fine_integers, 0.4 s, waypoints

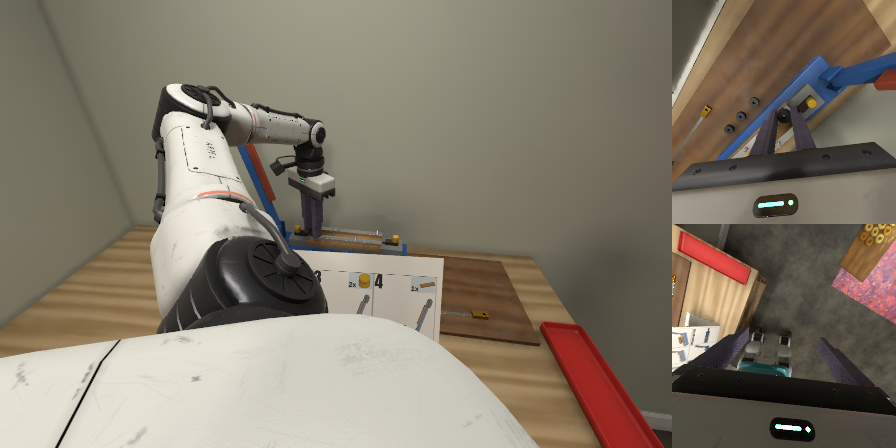R 434 -72 460, 0 0 -100, 0 -100 0, 128. L 147 761 125, 0 0 -100, -53 85 0, 25. Base. Head 80 32. Camera 86 88 566, 15 83 -53, 98 -18 0
43428,-7199,46024,-31414,2,-8,12800,14681,76101,12460,8685,-30151,37,2471,0,0,0,13888,5597

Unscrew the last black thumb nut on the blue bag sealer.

43467,-7202,46009,-31414,2,0,12800,14732,76265,12467,21567,-22886,-42,1272,-6,-9,-2,13883,5595
